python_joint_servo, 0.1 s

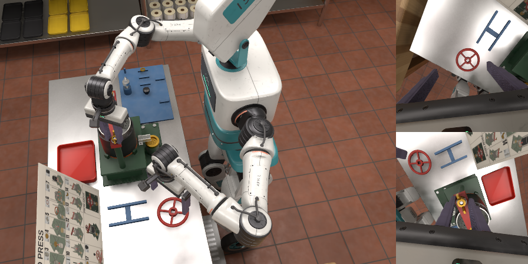R joints 109 -6 -94 57 109 -95 5, 490 69 274, 0 0 -100, 85 -52 0, 34. L joints 104 74 -92 128 100 -96 -87, 340 300 205, 0 0 -100, 62 -79 0, 128. Torso joints 388. Base. Camera 387 879 1409, -13 -56 -82, -98 22 1
right.servo_j([1.896, -0.103, -1.648, 1.001, 1.907, -1.655, 0.085])
right.gripper.move(0.034)
left.servo_j([1.807, 1.286, -1.611, 2.240, 1.740, -1.678, -1.517])
left.gripper.move(0.128)
torso.move(0.388)
base.move(0.000, 0.000, 0.000)

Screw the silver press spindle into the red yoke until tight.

right.servo_j([1.908, -0.107, -1.637, 0.986, 1.911, -1.673, 0.080])
left.servo_j([1.807, 1.287, -1.611, 2.241, 1.740, -1.678, -1.517])
